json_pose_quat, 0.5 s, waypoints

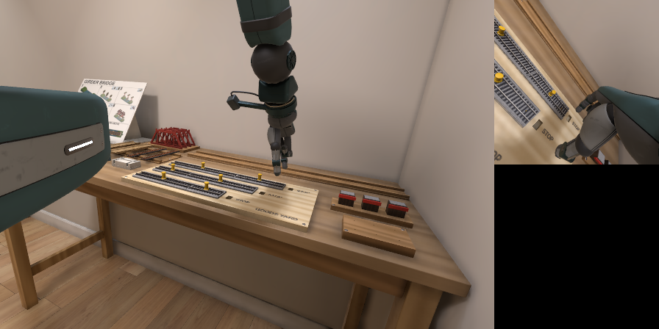R 395 430 81, 13 -15 -98, 39 91 -9, 48, tips 16 3 125, 16 89 125, 6 43 74. Base. Camera 280 -81 226, 6 96 -27, 100 -4 8
{"arm": {"position": [0.395, 0.430, 0.081], "rotation": [0.077, 0.197, 0.975, -0.063], "gripper": 0.048, "thumb": [0.016, 0.003, 0.125], "index": [0.016, 0.089, 0.125], "middle": [0.006, 0.043, 0.074]}, "base": [0.000, 0.000, 0.000]}

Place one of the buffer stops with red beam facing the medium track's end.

{"arm": {"position": [0.510, 0.409, 0.084], "rotation": [0.109, 0.201, 0.968, -0.100], "gripper": 0.027, "thumb": [0.015, 0.021, 0.124], "index": [0.016, 0.077, 0.125], "middle": [0.007, 0.043, 0.074]}}
